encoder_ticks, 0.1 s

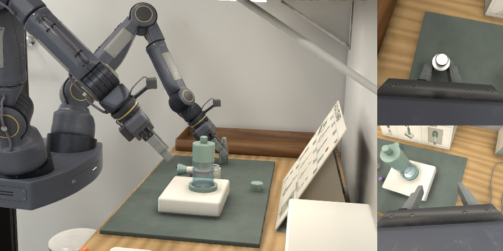R joints -19 11 -32 119 44 20 100, 494 -233 998, 60 29 -74, 43 -90 0, 74. L joints 33 33 13 117 29 -19 125, 516 356 853, 64 10 -76, 16 -99 0, 29. Torso joints 502. Base. Camera 896 -1514 1343, -25 94 -21, 96 26 1
1836,2179,1684,3399,2545,2272,3182,74,2428,2420,2191,3382,2377,1828,3465,29,502,0,0,2048

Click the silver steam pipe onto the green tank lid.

1836,2179,1685,3399,2545,2271,3181,74,2373,2368,2147,3388,2438,1869,3430,20,502,0,0,2048
